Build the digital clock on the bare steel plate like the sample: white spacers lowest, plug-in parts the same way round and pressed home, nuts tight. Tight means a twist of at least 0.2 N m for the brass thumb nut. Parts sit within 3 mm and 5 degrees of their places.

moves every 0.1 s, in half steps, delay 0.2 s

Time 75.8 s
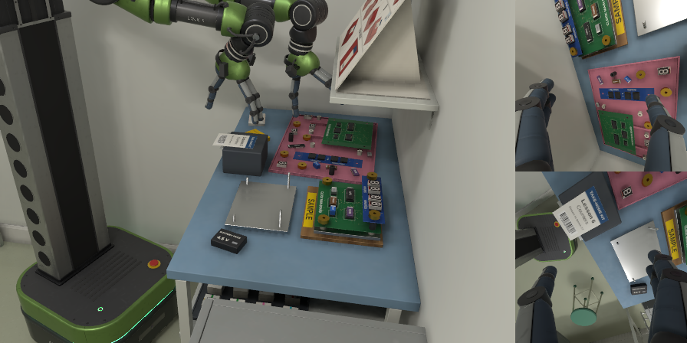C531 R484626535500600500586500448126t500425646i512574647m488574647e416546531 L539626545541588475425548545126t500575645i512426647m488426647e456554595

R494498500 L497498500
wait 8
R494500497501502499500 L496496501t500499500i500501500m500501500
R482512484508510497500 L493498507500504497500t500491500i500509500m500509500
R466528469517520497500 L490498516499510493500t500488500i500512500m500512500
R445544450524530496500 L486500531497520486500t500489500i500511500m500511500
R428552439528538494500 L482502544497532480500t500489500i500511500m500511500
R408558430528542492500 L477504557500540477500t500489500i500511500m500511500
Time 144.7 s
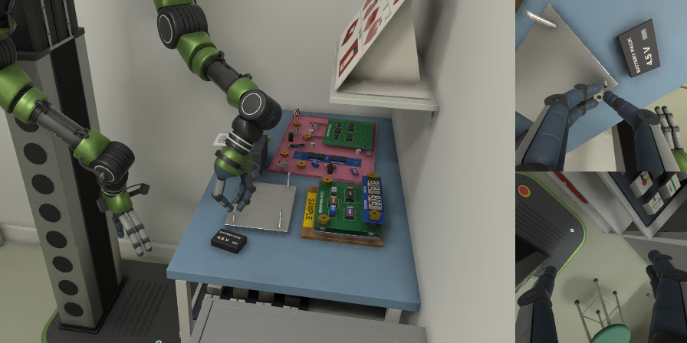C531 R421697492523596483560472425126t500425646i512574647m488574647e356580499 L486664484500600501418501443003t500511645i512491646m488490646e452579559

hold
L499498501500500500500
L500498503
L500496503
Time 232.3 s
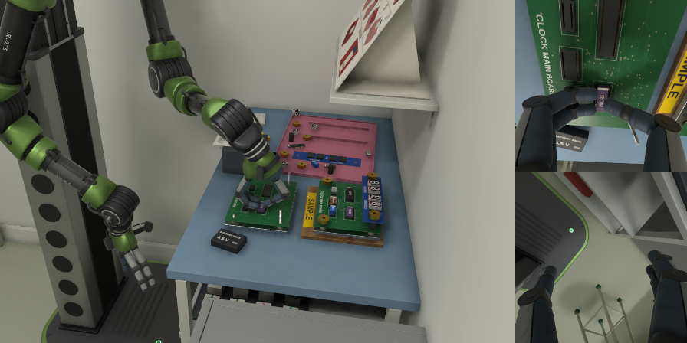C531 R421727492524596483560472425126t500425646i512574647m488574647e356610499 L503670491500600499599499483007t500511626i512487629m488487629e441616568

hold
L497516503t500497499i500504499m500504499
L500502503t500500501i500501500m500501500
L500498503t500501500i500499500m500499500
L500494503t500503500i500497500m500497500
L499470501i500497500m500497500
L499448501
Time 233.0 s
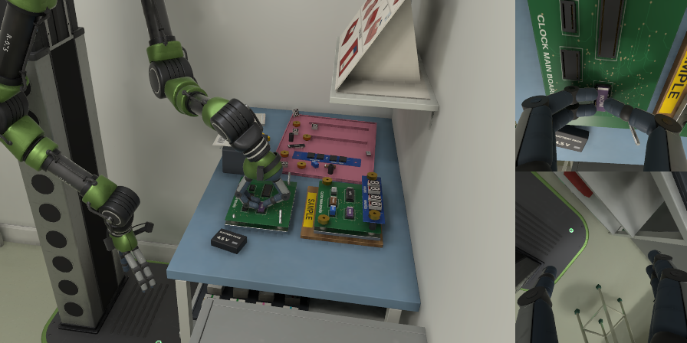C531 R421727492523596483560472425126t500425646i512574647m488574647e356611499 L503670491499600500599501483009t500512626i512486629m488486629e441617568

L499450501t500503502i500498501m500498501
Lt500504502i500498501m500498501
L500490503t500504502
Lt500502502i500498501
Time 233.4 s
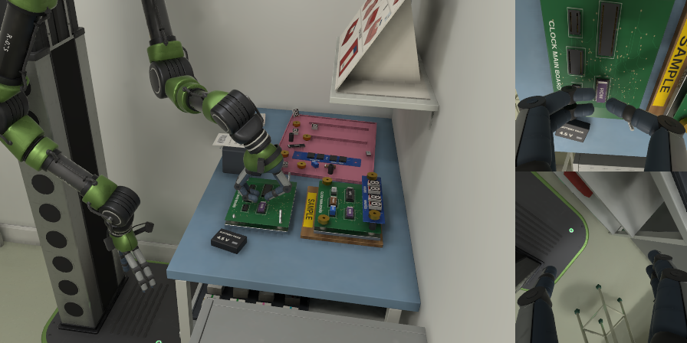C531 R421727492523596483560472425126t500425646i512574647m488574647e356610499 L503663491499600500599501483014t500516627i512484629m488484629e441616567

Lt500501501i500499501m500499501
Lt500501501
Lt500503503i500498503m500497503
Lt500515512i500486511m500486511
L499500501t500535518i500466517m500466517
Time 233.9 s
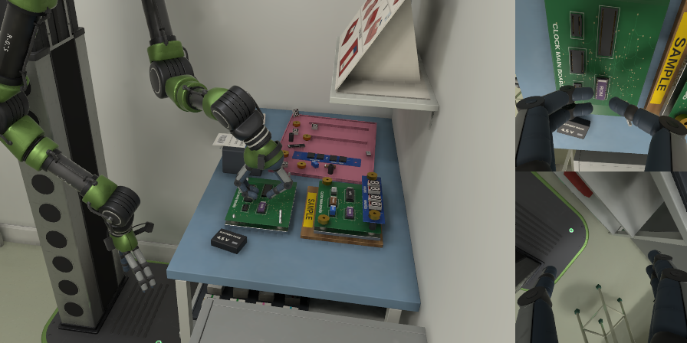C531 R421727492523596483560472425126t500425646i512574647m488574647e356610499 L503663491499600500599501483019t500519629i512482631m488482631e441616567

Lt500546513i500457513m500457513
Lt500539504i500463505m500462505
Lt500523499i500478500m500478500
Lt500511498i500487498m500487498
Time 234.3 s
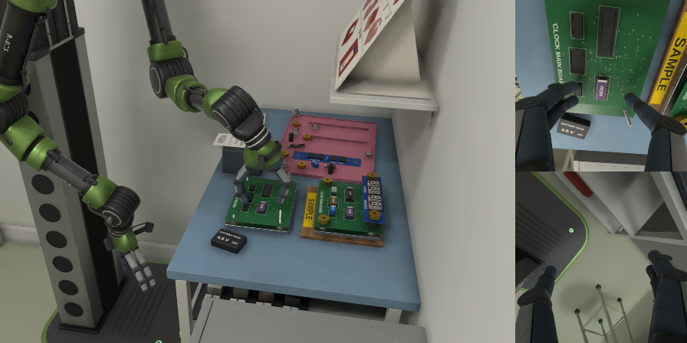C531 R421727492523596483560472425126t500425646i512574647m488574647e356610499 L503663491499600500599501483108t500565647i512439648m488439648e441616567

Lt500504499
hold
Lt500492500i500508500m500508500
L499498501t500488500i500512500m500512500
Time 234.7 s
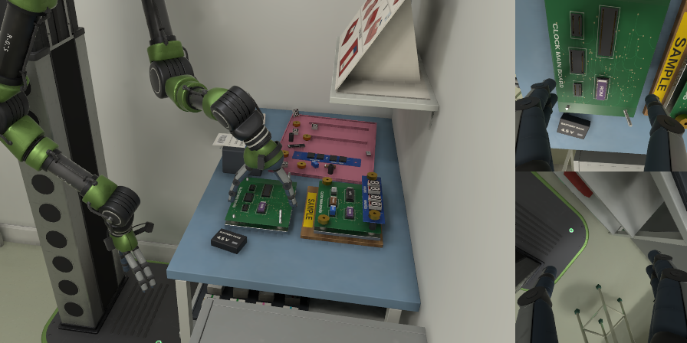C531 R421727492523596483560472425126t500425646i512574647m488574647e356610499 L503663491499600500599501483126t500575645i512427647m488427647e441616567

Lt500489500i500511500m500512500
Lt500489499i500510499m500511499
Lt500489500i500511500m500511500
Lt500489500i500511500m500512500
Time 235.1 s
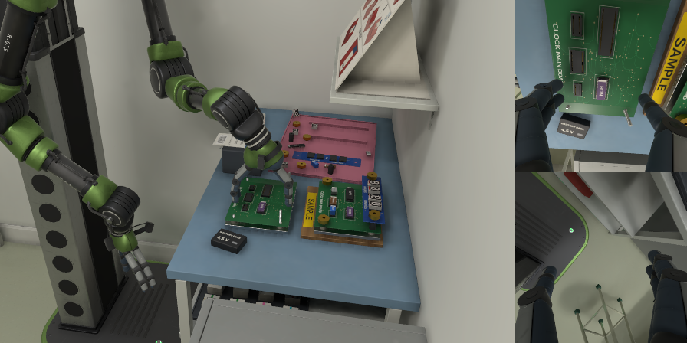C531 R421727492523596483560472425126t500425646i512574647m488574647e356610499 L503663491499600500599501483099t500559646i512443647m488443647e441616567

Lt500488500i500512500m500512500
Lt500489500i500512500m500512500
Lt500489500i500512500m500512500
Lt500488500i500512500m500512500
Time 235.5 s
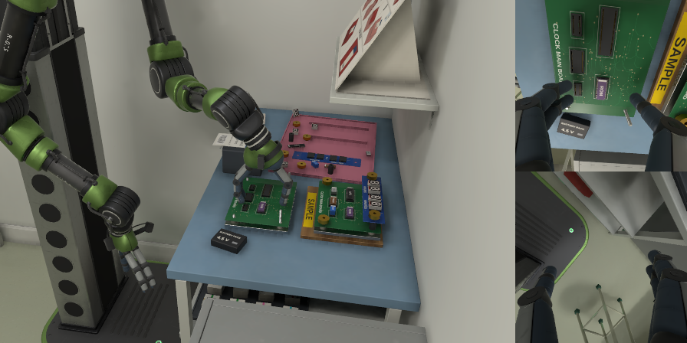C531 R421727492523596483560472425126t500425646i512574647m488574647e356610499 L503663491499600500599501483071t500545646i512457647m488458647e441616567

Lt500488500i500512500m500512500
Lt500488500i500512500m500512500
Lt500488500i500512500m500512500
Lt500487500i500512500m500512500
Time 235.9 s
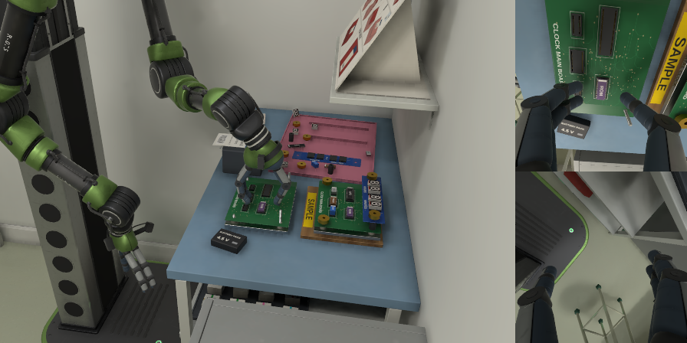C531 R421727492523596483560472425126t500425646i512574647m488574647e356610499 L503663491499600500599501483046t500533646i512469647m488470647e441616567

Lt500497499i500502499m500502499
Lt500493498i500506499m500506499
Lt500498500i500502500m500501500
Lt500493498i500505499m500505499
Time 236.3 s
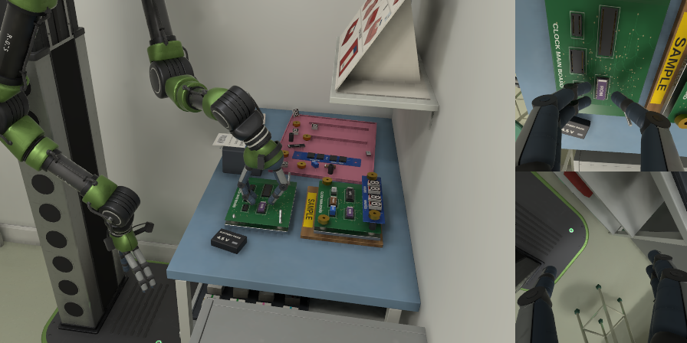C531 R421727492523596483560472425126t500425646i512574647m488574647e356610499 L503663491499600500599501483028t500523645i512478646m488478646e441616567

Lt500491497i500507498m500507498
Lt500500501i500501500m500501500
Lt500498500i500503500m500502500
Lt500502501i500499501m500499501
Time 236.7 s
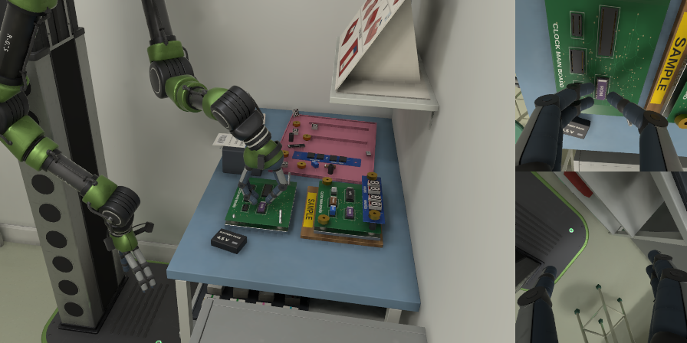C531 R421727492523596483560472425126t500425646i512574647m488574647e356610499 L503663491499600500599501483015t500517644i512484646m488484646e441616567

Lt500503501i500498501m500498501
hold
L499498501t500502501
L499496501
L508494511500498500500
L524488527
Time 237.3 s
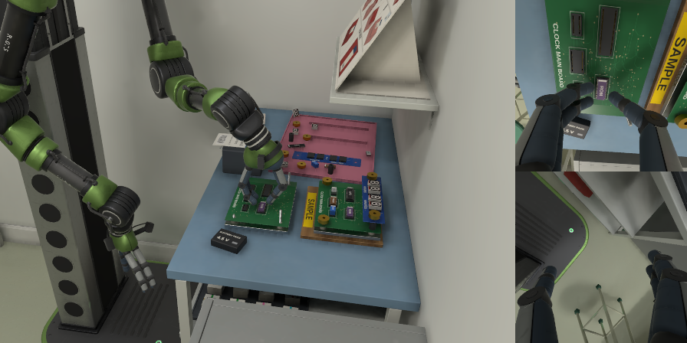C531 R421727492523596483560472425126t500425646i512574647m488574647e356610499 L503662491499600500599501483021t500520645i512482647m488482646e441616567

L549478552500496500500
L576468577500494500500
L595462595500492500500
L604462605500492500500
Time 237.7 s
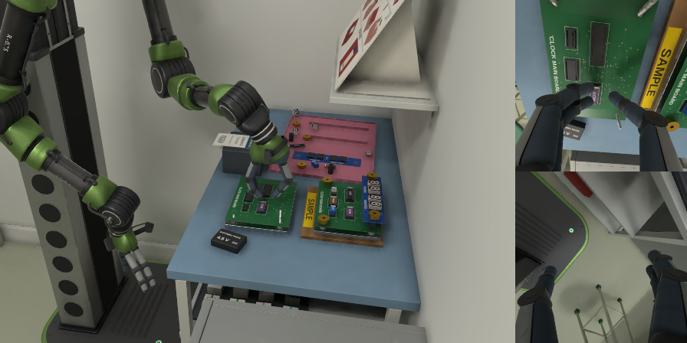C531 R421727492524596483560472425126t500425646i512574647m488574647e356610499 L512659500499600500599501486021t500520645i512482647m488482646e443617569

L604474611500492500500
L602490613501492499500
L600510615500492497500
L597524615500490497500
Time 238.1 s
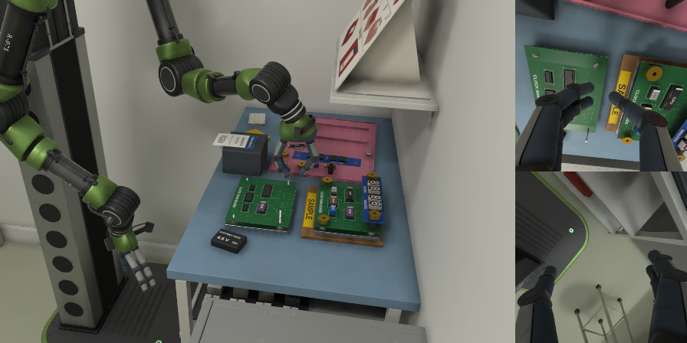C531 R421727492523596483560472425126t500425646i512574647m488574647e356610499 L528655516499600500599501490021t500520645i512482647m488482646e448617575

L592534609500490497500
L585536599500490497500
L571532582500492497500
L552524564500494500500
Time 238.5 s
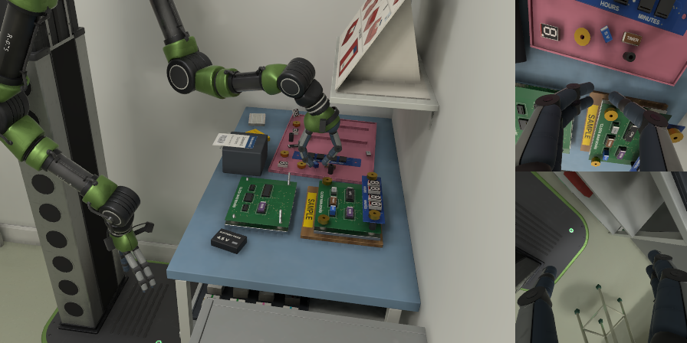C531 R421727492523596483560472425126t500425646i512574647m488574647e356610499 L544660534499600500600501495021t500520645i512482647m488482646e454616580

L534516543500496500500
hold
hold
hold
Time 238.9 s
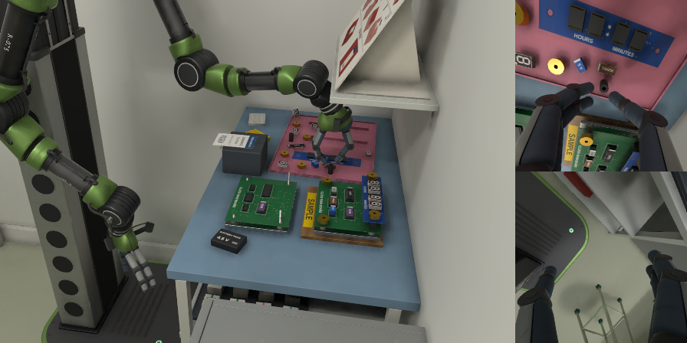C531 R421727492523596483560472425126t500425646i512574647m488574647e356610499 L551664543499600500600501498021t500520645i512482647m488482646e457615582

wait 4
L499496499
hold
hold
hold
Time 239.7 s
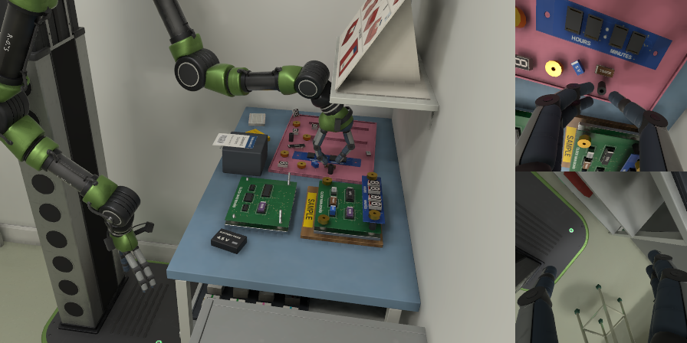C531 R421727492523596483560472425126t500425646i512574647m488574647e356610499 L551664543499600500600501498021t500520645i512482647m488482646e457615582

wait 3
L499508501t500498500i500501500m500501500
L501518501500500497500t500494498i500504499m500504499
L501528501t500498500i500502500m500501500
L501530501t500494498i500505499m500505499
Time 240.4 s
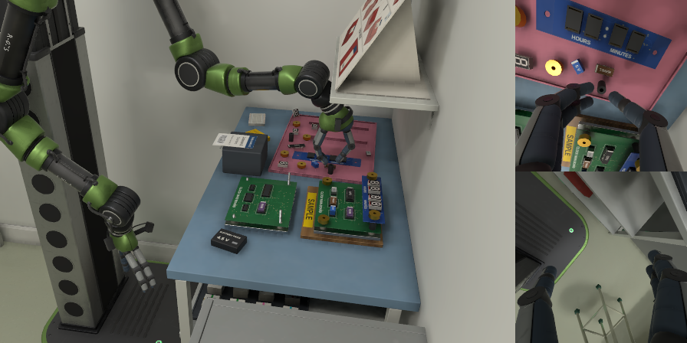C531 R421727492523596483560472425126t500425646i512574647m488574647e356610499 L551664543499600500600501498019t500518645i512482646m488482646e457615582

L500528500t500502501i500499500m500499500
L500520500m500499501
Li500498501m500498501
hold
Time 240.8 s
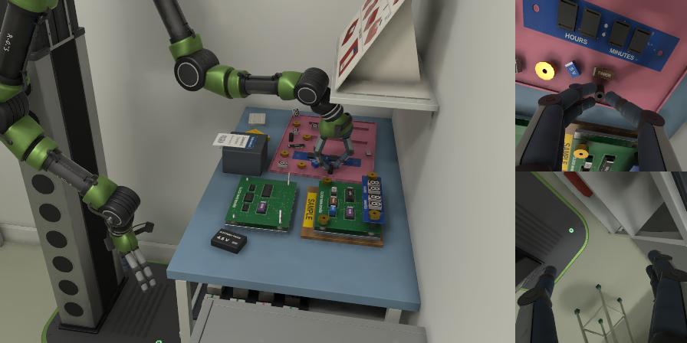C531 R421727492523596483560472425126t500425646i512574647m488574647e356610499 L552669543500600500600500498013t500515645i512485646m488485646e457615582

hold
Lt500496500i500504500m500504500
Li500505500m500505500
Lt500495500i500506500m500505500
Lt500495500i500506500m500505500
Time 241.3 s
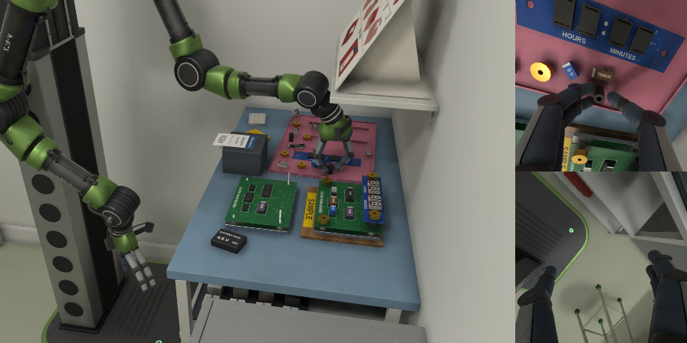C531 R421727492523596483560472425126t500425646i512574647m488574647e356610499 L552670543501600500600499498014t500516645i512485647m488485647e457615582

Lt500495500i500506500m500505500
Lt500501500i500501500m500506500
Lt500498499i500503499m500502499
L499500501t500494497i500505497m500504497
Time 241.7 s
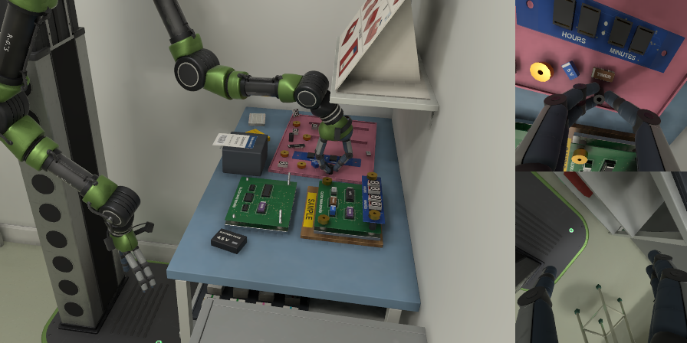C531 R421727492523596483560472425126t500425646i512574647m488574647e356610499 L552670543501600500600499498005t500512646i512490648m488490648e457615582

Lt500491496i500506497m500504497
Lt500493497i500504498m500503498
Lm500504499
Li500505498
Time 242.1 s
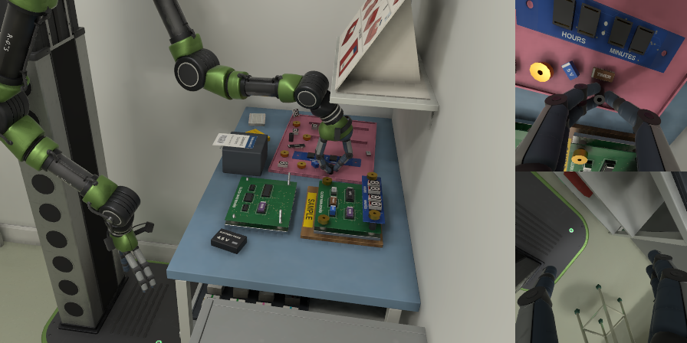C531 R421727492523596483560472425126t500425646i512574647m488574647e356610499 L552670543501600500600499498004t500511645i512491646m488490646e457615582

hold
hold
L493476496t500494498m500505498
L486454486
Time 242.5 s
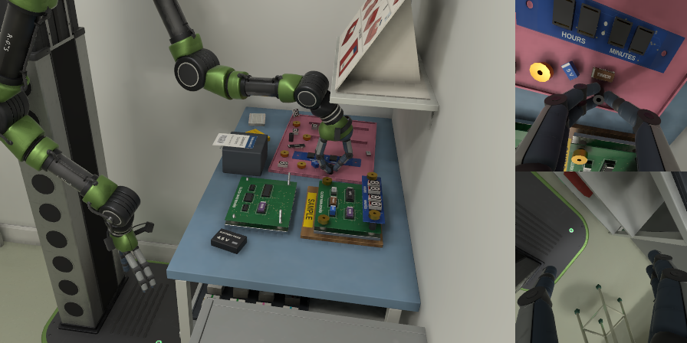C531 R421727492523596483560472425126t500425646i512574647m488574647e356610499 L552670543501600500600499498004t500511645i512490647m488490647e457615582

L462436456i500506498
L438436426t500493498m500506498
L420446399
L414458388t500493497m500506497
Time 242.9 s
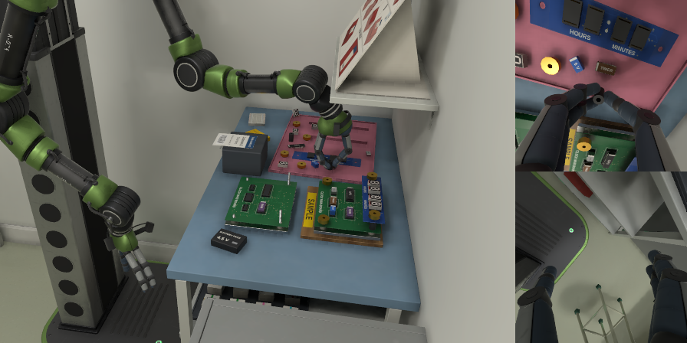C531 R421727492523596483560472425126t500425646i512574647m488574647e356610499 L549663539501600500600499498003t500511645i512490647m488490647e455616580

L415470381t500492497i500507497m500507497
L421478375
L425482371500500503500
L428486368
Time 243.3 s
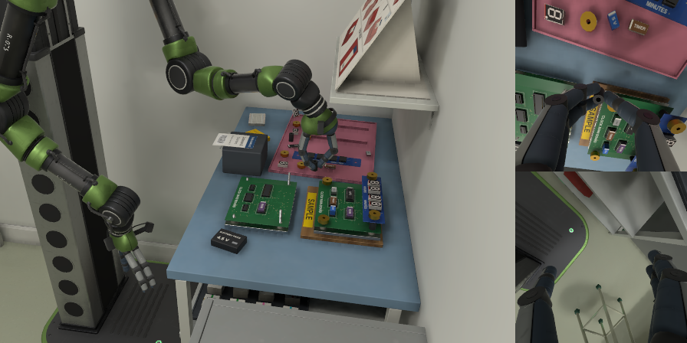C531 R421727492523596483560472425126t500425646i512574647m488574647e356610499 L535656520501600500600499498003t500510645i512490647m488490646e451615573

L430488367
L432490370
L437494380
L444498392
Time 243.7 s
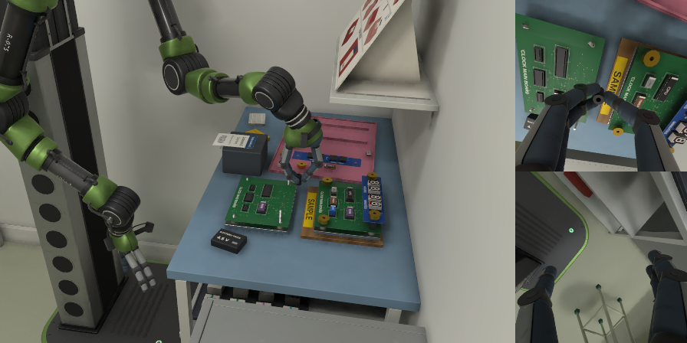C531 R421727492523596483560472425126t500425646i512574647m488574647e356610499 L523654497500600501600500498003t500511645i512490647m488490646e451611562

L455500415
L466502438
L480502466
hold
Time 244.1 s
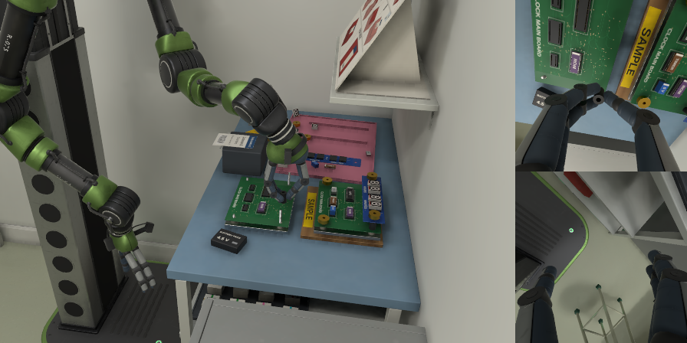C531 R421727492523596483560472425126t500425646i512574647m488574647e356610499 L514654478500600501600500498003t500511645i512490647m488490646e451605551

hold
L499498501
L499498501500502500500
hold
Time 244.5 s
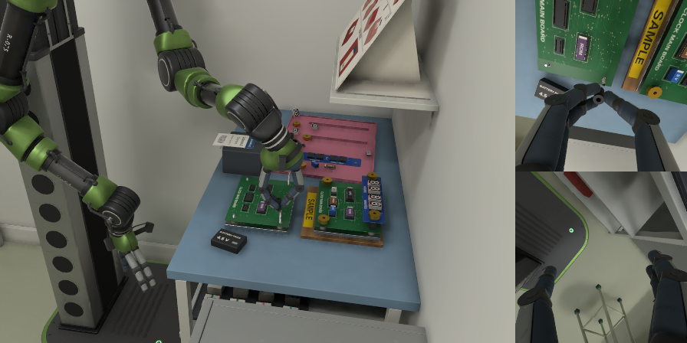C531 R421727492523596483560472425126t500425646i512574647m488574647e356610498 L513654476500600500600500498003t500511645i512490647m488490646e451605550

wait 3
L499498504
hold
L500498506
L499498504
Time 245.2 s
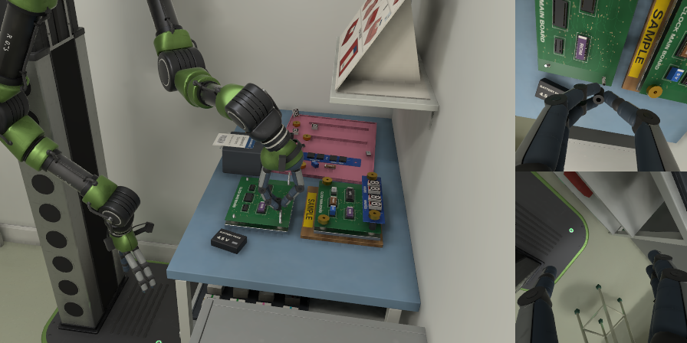C531 R421727492523596483560472425126t500425646i512574647m488574647e356610499 L513654476500600501600500497003t500511645i512490647m488490646e451605550

hold
hold
hold
hold
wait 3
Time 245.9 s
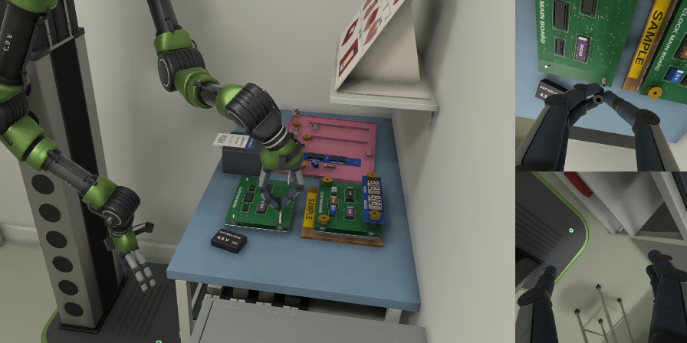C531 R421727492523596483560472425126t500425646i512574647m488574647e356610499 L513654477500600501600500497003t500511645i512490647m488490646e451605550

hold
L501500504
L504500507500500503500
L507502510499500504500
L510504510499500507500
L508506511499500507500
L506506508
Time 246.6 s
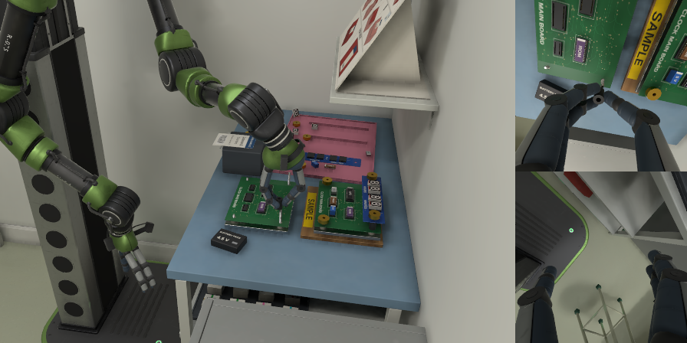C531 R421727492523596483560472425126t500425646i512574647m488574647e356610499 L514655478497600500600503497003t500511645i512490647m488490646e452605551

L503508506
L500510503
L499510501
L499508501
